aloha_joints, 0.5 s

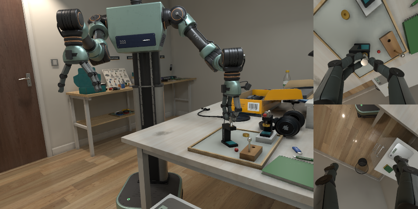R joints 48 -18 65 -13 -114 -82, 615 -85 1037, 0 0 -100, 0 100 0, 126, tips 0 -75 146, 12 74 147, -12 74 147. L joints 9 38 87 38 -96 -161, 458 470 881, 0 1 -100, 93 37 0, 13, tips 0 15 145, 12 -15 146, -12 -15 146. Torso joints 800. Base. Camera 1317 339 1108, -96 -19 -19, -18 98 -6
[0.157, 0.670, 1.511, 0.658, -1.676, -2.802, 0.10, 0.000, 0.015, 0.145, 0.012, -0.015, 0.146, -0.012, -0.015, 0.146, 0.841, -0.321, 1.139, -0.234, -1.996, -1.425, 1.00, 0.000, -0.075, 0.146, 0.012, 0.074, 0.147, -0.012, 0.074, 0.147, 0.800, 0.000, 0.000, 0.000]

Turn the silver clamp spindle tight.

[0.153, 0.675, 1.517, 0.663, -1.684, -1.740, 0.26, 0.000, 0.024, 0.145, 0.012, -0.023, 0.146, -0.012, -0.024, 0.147, 0.841, -0.321, 1.139, -0.234, -1.996, -1.425, 1.00, 0.000, -0.075, 0.146, 0.012, 0.074, 0.147, -0.012, 0.074, 0.147, 0.801, 0.000, 0.000, 0.000]
